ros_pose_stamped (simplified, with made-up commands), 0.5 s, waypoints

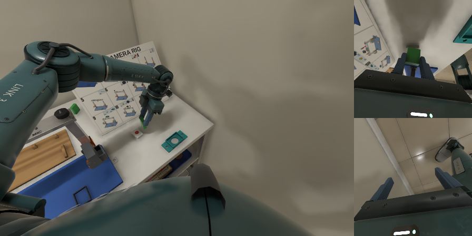R 137 -355 429, 0 -1 -100, -66 76 -1, 110. L 485 212 858, -32 39 -86, -77 -64 0, 35. Base. Head 9 49. Camera 107 12 1328, 65 10 -75, 15 -99 0
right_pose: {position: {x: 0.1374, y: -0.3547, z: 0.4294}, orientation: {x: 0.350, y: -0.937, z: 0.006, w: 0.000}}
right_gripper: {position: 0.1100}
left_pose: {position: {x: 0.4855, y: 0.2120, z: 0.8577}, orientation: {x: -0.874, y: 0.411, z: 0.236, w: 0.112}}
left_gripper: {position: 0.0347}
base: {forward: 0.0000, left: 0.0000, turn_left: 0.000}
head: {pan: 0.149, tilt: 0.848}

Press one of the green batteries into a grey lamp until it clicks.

right_pose: {position: {x: 0.1376, y: -0.3549, z: 0.4296}, orientation: {x: 0.349, y: -0.937, z: 0.006, w: 0.000}}
left_pose: {position: {x: 0.4133, y: 0.2158, z: 0.9102}, orientation: {x: -0.874, y: 0.411, z: 0.236, w: 0.112}}
left_gripper: {position: 0.0002}
head: {pan: 0.151, tilt: 0.848}
